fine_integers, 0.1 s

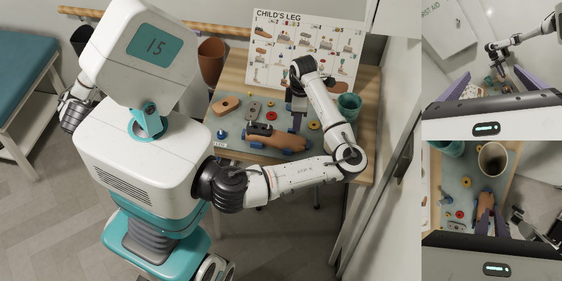R 479 -246 160, 1 0 -100, -93 -36 0, 15. L 416 102 390, 20 -98 -7, -94 -17 -31, 128. Base. Camera -400 -527 1285, 49 35 -80, 51 -86 -7
47856,-24610,16030,25901,-17776,128,1459,41610,10166,38982,12664,-14182,15328,12800,0,0,0

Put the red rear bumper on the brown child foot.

47410,-19277,16319,26032,-17663,34,1075,41602,10176,38966,12683,-14174,15345,12800,-2,-1,2
